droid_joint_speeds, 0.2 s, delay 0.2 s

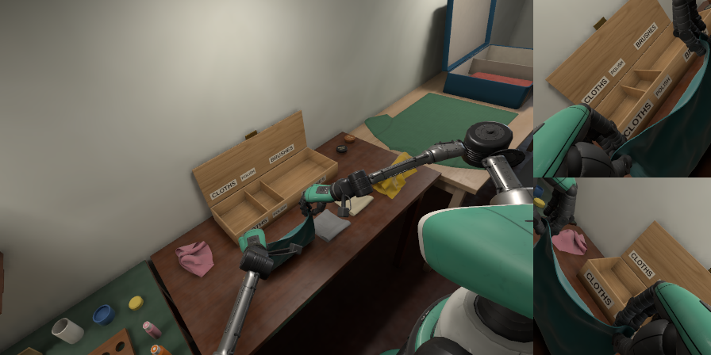R joints 116 52 -113 116 53 -40 58, 550 -86 981, 23 12 -97, 86 44 26, 0, tips 15 45 122, 21 57 125, 5 56 124, -12 53 122, -27 55 109. L joints 89 59 -83 115 55 -49 41, 556 119 975, 21 -11 -97, -87 43 -24, 0, tips 15 -46 121, 20 -56 125, 4 -55 124, -12 -52 122, -28 -54 109. Torso joints 237. Base. Camera 97 329 1692, 65 -40 -65, -62 -77 -15

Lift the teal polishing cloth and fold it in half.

[-0.07, 0.04, -0.05, 0.17, -0.01, -0.11, 0.00, 1.00, 0.000, 0.000, 0.000, 0.000, 0.000, 0.000, 0.000, 0.000, 0.000, 0.000, 0.000, 0.000, 0.000, 0.000, 0.000, -0.10, 0.08, -0.06, 0.20, -0.06, -0.11, 0.07, 1.00, 0.000, 0.000, 0.000, 0.000, 0.000, 0.000, 0.000, 0.000, 0.000, 0.000, 0.000, 0.000, 0.000, 0.000, 0.000, 0.000, 0.000, 0.000, 0.00]
